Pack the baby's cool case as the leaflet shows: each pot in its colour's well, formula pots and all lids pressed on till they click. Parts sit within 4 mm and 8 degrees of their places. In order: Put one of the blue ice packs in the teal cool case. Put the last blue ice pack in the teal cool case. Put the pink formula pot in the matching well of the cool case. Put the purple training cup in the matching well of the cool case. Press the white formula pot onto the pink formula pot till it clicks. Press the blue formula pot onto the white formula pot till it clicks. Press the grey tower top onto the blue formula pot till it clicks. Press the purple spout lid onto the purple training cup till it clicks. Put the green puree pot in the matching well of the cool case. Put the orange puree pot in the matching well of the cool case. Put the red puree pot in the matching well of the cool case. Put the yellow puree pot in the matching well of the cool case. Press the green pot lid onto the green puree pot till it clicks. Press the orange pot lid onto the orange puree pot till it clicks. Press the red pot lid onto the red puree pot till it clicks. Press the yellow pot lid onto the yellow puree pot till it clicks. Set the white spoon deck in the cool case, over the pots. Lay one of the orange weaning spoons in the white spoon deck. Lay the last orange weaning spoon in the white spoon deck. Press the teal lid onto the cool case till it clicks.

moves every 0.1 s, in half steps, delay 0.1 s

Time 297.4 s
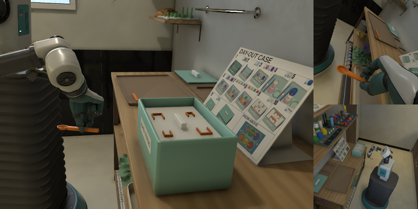C520 R455584431501600502525498597008t515534625i524556626m507558625r490542558l478541552e373543400

R517476495500510500500
R536456488500522500500
R553442481500532500500
R558440478500536500500
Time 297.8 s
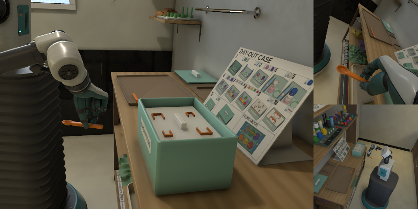C520 R460578429501600502534498594008t515534625i524556626m507558625r490542558l478541552e375542400

R562440477500536500500
R562442477500536500500
R562446477500536500500
R562450477498538499500
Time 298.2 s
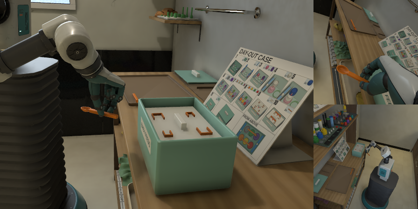C520 R473567424501600502558498582008t515534625i524556626m507558625r490542558l478541552e385545404

R562456477498538499500
R562458477498538501500
R562464477500538500500
R562468477499538498500
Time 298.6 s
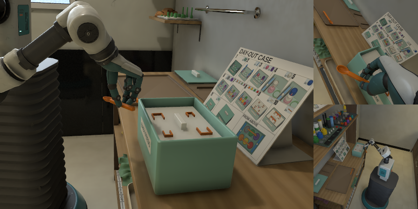C520 R486558418501600502578498563008t515534625i524556626m507558625r490542558l478541552e399548411

R560474477498536499500
R560478477498536499500
R562486477498538501500
R560490477498538501500
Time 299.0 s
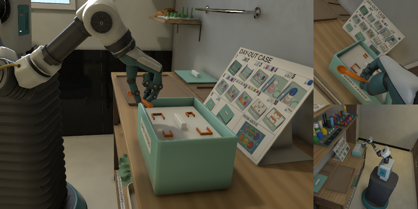C520 R500554413501600502592498540008t515534625i524556626m507558625r490542558l478541552e412548420

R553496481498536499500
R543502484498534499500
R532514487498522499500
R522522490498510499500
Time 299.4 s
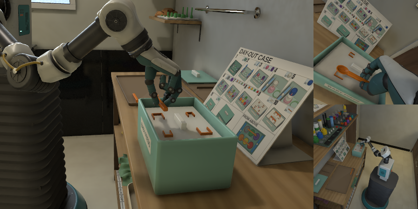C520 R511554408501600502599499516008t515534625i524556626m507558625r490542558l478541552e422545429

R511518495
hold
R498498501
hold
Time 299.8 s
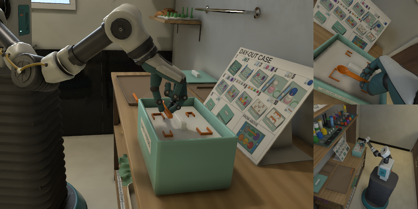C520 R513557407502600501599498514008t515534625i524556626m507558625r490542558l478541552e424545431

R498500501
R496518499502502499500
R495536497
R496538499
R496528501
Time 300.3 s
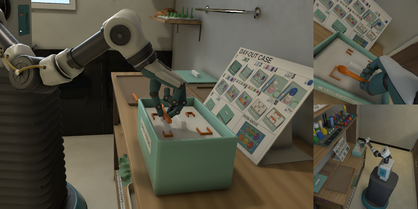C520 R513562407502600502599498513008t515534625i524556626m507558625r490542558l478541552e422547431

R497520503502500499500
R497516503
R499508502500500500500
R499500502
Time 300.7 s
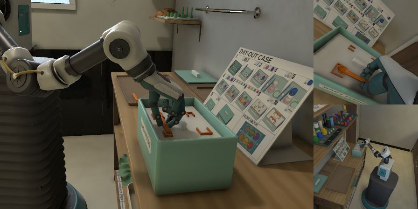C520 R513567407502600503599498513008t515534625i524556626m507558625r490542558l478541552e421549430

hold
hold
hold
hold
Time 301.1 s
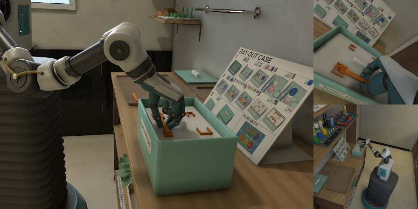C520 R513568407502600502599498513008t515534625i524556626m507558625r490542558l478541552e421549431

R496494501
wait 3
Rt501505499i500497499m500498499
Rt499500500i500499500m500499500
Rt500498500i500502500m500502500
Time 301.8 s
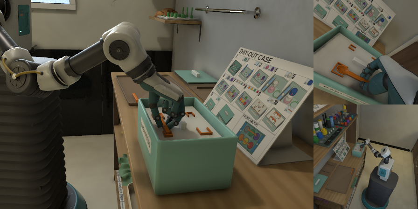C520 R512568406502600502599498513008t515534625i524556626m507558625r490542558l478541552e421549430

Rt500496500i500504500m500505500
Rt501495500i499510500m500506500r500500502l500500502
Rt500498500i500506499m500503500r500500503l501498503
Rr500500504l501497503
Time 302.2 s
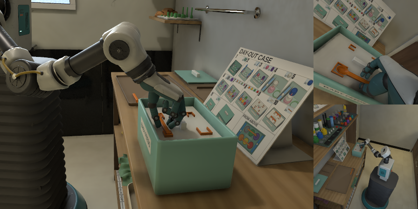C520 R512568406502600502599498513017t515530625i524561626m507563626r490542558l478541552e421549430

Rt500502499i500499499r500498505l500499503
Rl500499503
Rr500499503
Rr500500502l501500502
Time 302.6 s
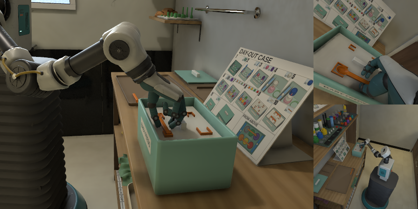C520 R512568406502600502599498513018t515531624i524564625m507563626r490540564l478539557e421549431

hold
hold
R497468503l500500501
R492440508500502500500t500499500
R477430521500508500500
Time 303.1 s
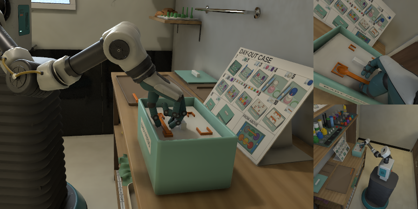C520 R512566407501600503599498513017t515531624i524564625m507563626r490541566l479539559e421549430

R456446537498514501500t500498500i500501500m500501500
R440472554498520501500
R429496565498526501500i500502500m500502500
R422510571501528502500i500501500
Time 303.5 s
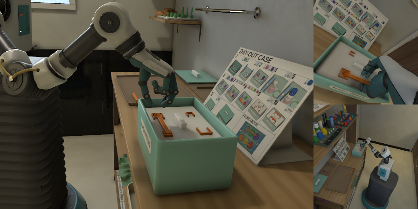C520 R505555413502600501600498504020t515529624i524564625m507564626r490540566l479539559e417552430

R422512569501528502500t500499500i500501500
R422512569498528501500i500501500
R427512566498526501500t500498500m499501499
R439508556501522502500i500501500
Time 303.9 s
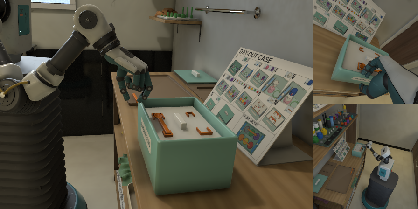C520 R489558427503600500599497484022t515528624i524566625m507565626r490540566l479539559e407565436

R455506541501516502500m500501500
R475502523
R491500511
hold
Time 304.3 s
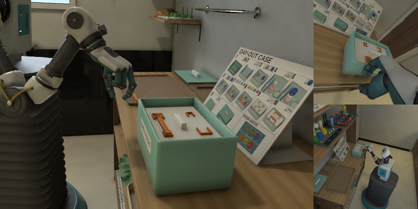C520 R480560436503600500596497472024t515527624i524566625m506567625r490540566l479539559e404572446

R499498502501500502500
hold
hold
B499504507
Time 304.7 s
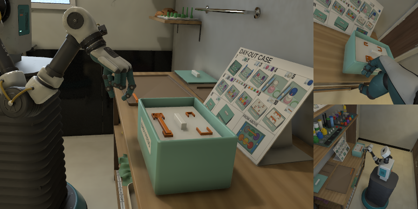C520 R480560436502600500596498472024t515527624i524567625m507567625r490540566l479539559e405572446

B497510520
B494517535
B491524549
B489530560
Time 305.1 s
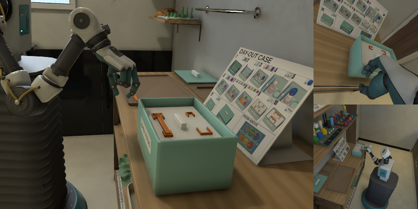C520 R483560445502600500597498477025t515527624i524567625m507567625r490540566l479539559e408572453

B488534569
B487535573
B486536575
B487535573
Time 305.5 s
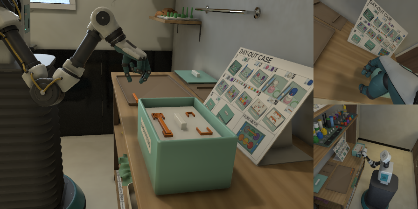C520 R490560486502600500600498497025t515527624i524567625m507567625r490540566l479539559e414572478

B488534570
B489531563
B491525552
B493520541
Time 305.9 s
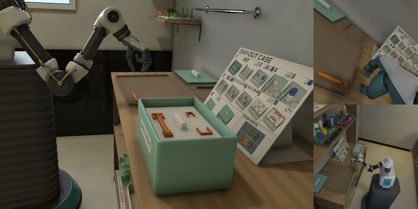C520 R488560527502600500599498517025t515527624i524567625m507567625r490540566l479539559e416572504

B496512526
B498506511
hold
hold
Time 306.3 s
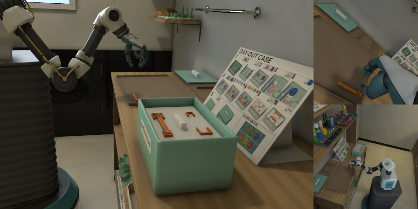C520 R485560544502600500597498525025t515527624i524567625m507567625r490540566l479539559e415572514

hold
hold
hold
hold
